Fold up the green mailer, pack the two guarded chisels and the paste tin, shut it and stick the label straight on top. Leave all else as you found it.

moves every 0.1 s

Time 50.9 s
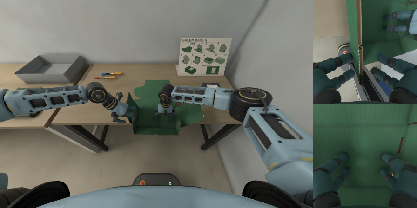C552 R515647339500600500600500499070t519457628i519543629m481543629r481457629e577567301 L471621319542591499591458499040t519528612i519472612m481472612r481528612e389547276 E500552

L526495499
L501499499
Rr500501501 L471502500
Rm500501500 L448502501
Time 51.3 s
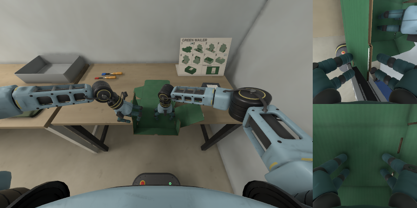C552 R515647339500600500600500499070t519457628i519542629m481542629r481457629e576566301 L473620319542591499591458499040t519528612i519472613m481472612r481528612e390547278 E500552

L436498503
L435489508500500501500
L440478516i500501499
L455475530500500503500e497490493
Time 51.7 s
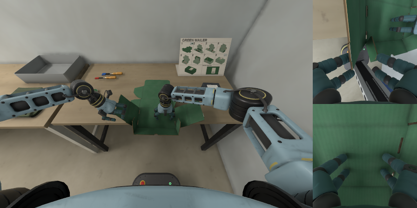C552 R515647339500600500600500499070t519457628i519543629m481543629r481457629e577567301 L454617321543590500590457499040t519528612i519472612m481472612r481528612e382549265 E500552

L474481547500500506500i500501500e512488521
L491491561500501508500i500499500e527487544
L501498569500501509500i500499500
L506501572501500509500
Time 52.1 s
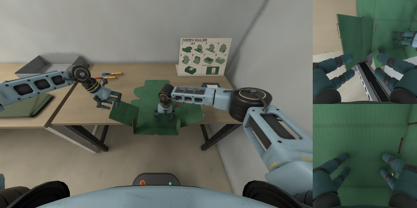C552 R515647339500600500600500499070t519457628i519543629m481543629r481457629e577567301 L447613338537593499593463498040t519528612i519472612m481472612r481528612e388545275 E500552

Rr500500501 L508502573501500509500
L510507570501500509500
L512516566501500509500
L516530552502499508500
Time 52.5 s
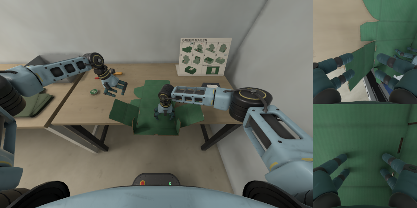C552 R515647339500600500600500499070t519457628i519543629m481543629r481457629e577567301 L449615360528596498596472498039t519528612i519472612m481472612r481528612e405547292 E500552

L520547532502499507500
Ri500499501 L522559515502499506500
L522566504502500505500
L519564500502500504500
